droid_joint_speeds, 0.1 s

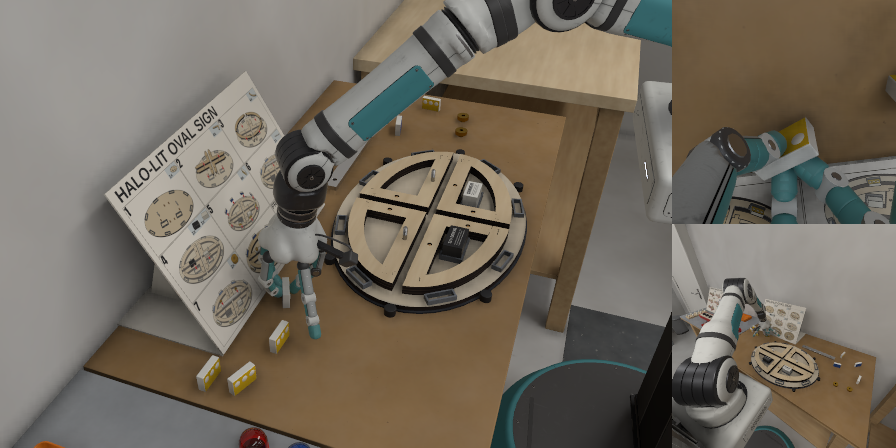R joints -29 62 66 -6 44 10, 684 334 31, 16 -1 -99, 91 38 14, 11, tips 0 -11 147, 112 -36 130, 8 12 147, -8 12 148, -112 -37 129. Torso joints 763. Base. Camera 380 1117 786, 22 -77 -60, -96 -27 -1

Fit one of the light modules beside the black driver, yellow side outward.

[0.00, 0.00, 0.00, 0.00, 0.00, 0.00, 1.00, 0.000, 0.000, 0.000, 0.000, 0.000, 0.000, 0.000, 0.000, 0.000, 0.000, 0.000, 0.000, 0.000, 0.000, 0.000, 0.000, 0.000, 0.000, 0.00]
